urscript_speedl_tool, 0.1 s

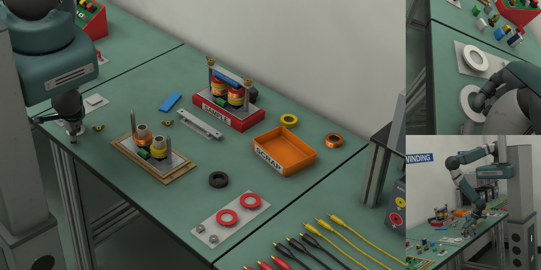R -377 1137 1419, 0 100 0, -8 0 100, 12, tips 18 28 107, 18 67 108, 6 44 74. Base. Camera 1136, 0 62 78, 100 1 0

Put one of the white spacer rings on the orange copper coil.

speedl(in_tool([0.002, 0.000, 0.020, 0.00, 0.00, 0.00]), a=5)
rq_move(224)
set_thumb([0.000, 0.000, 0.000])
set_index([0.000, 0.000, 0.000])
set_middle([0.000, 0.000, 0.000])
set_base([0.000, 0.000, 0.00])
